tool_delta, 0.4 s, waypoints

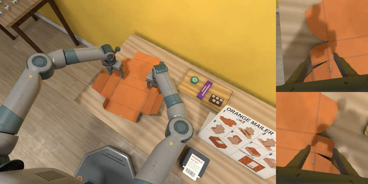R 74 998 420, -6 100 2, 91 6 -40, 79. L -192 998 535, 5 100 -2, 91 -5 -40, 79. Base. Camera 1042, -4 93 37, 100 4 0

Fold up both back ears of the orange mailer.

R501512532501500500499 L500488532499500500499 B500500500
